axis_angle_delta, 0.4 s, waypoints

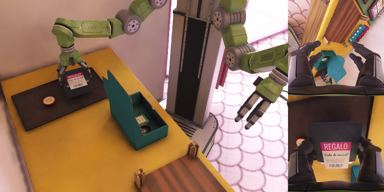R 461 -363 95, 0 1 -100, -84 55 1, 114, tips 18 -65 148, 18 65 148, -18 65 148, -18 -65 148. L 450 395 252, 52 -29 -81, 85 8 52, 80, tips 18 48 147, 18 -47 147, -18 -47 147, -18 47 147. Base. Camera 1124 437 922, -61 -39 -69, -53 85 0

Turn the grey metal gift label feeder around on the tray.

right position: -0.6 0.3 0.6; rotation: 0.00 0.00 1.00 17.2; gripper: 9.9; thumb: 0.0 3.1 0.2; index: 0.0 -4.7 0.0; middle: 0.0 -4.7 0.0; ring: 0.0 4.7 0.0
left position: -0.1 0.1 0.0; rotation: -0.94 -0.33 0.00 0.2; gripper: 8.0; thumb: 0.0 0.0 0.0; index: 0.0 0.0 0.0; middle: 0.0 0.0 0.0; ring: 0.0 0.0 0.0
base: 0.0 0.0 0.0
